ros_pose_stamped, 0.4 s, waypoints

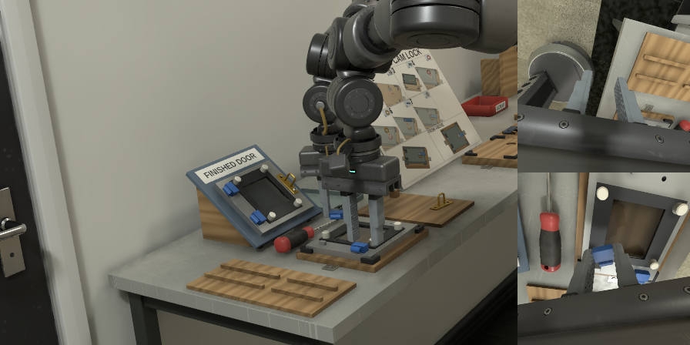R 535 7 67, -1 0 -100, -99 11 1, 25. L 469 284 119, 0 0 -100, 87 -49 0, 31. Base. Camera 395 1465 560, 18 -95 -27, -98 -16 -11
right_pose: {position: {x: 0.5349, y: 0.0070, z: 0.0675}, orientation: {x: 0.669, y: -0.743, z: -0.002, w: 0.004}}
right_gripper: {position: 0.0254}
left_pose: {position: {x: 0.4688, y: 0.2835, z: 0.1193}, orientation: {x: -0.862, y: -0.506, z: -0.001, w: 0.000}}
left_gripper: {position: 0.0307}
base: {forward: 0.0000, left: 0.0000, turn_left: 0.000}

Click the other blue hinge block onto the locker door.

right_pose: {position: {x: 0.5606, y: 0.0496, z: 0.0615}, orientation: {x: 0.511, y: -0.860, z: 0.002, w: -0.001}}
right_gripper: {position: 0.0003}
left_pose: {position: {x: 0.4690, y: 0.2842, z: 0.1189}, orientation: {x: -0.862, y: -0.506, z: -0.001, w: 0.003}}
